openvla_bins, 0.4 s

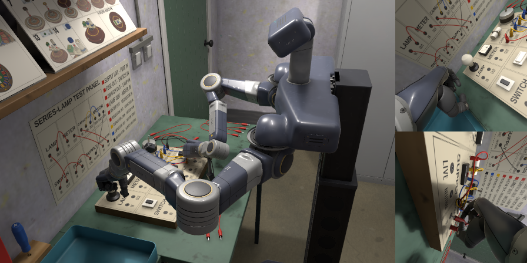R -12 93 1479, 13 5 99, -99 -1 13, 0, tips 16 38 105, 18 58 108, 6 45 62, -10 42 56, -22 41 51. L -257 202 1111, 5 87 49, 73 30 -61, 10, tips 18 -29 106, 18 -65 108, 6 -43 74, -10 -41 66, -22 -39 59. Base. Camera 874, -5 -87 -50

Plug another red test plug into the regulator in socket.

130 132 119 113 128 131 0 127 126 131 128 130 130 128 128 128 128 128 128 128 128 128 128 128 128 128 128 128 26 128 128 128 128 128 128 128 128 128 128 128 128 128 128 128 128 128 128
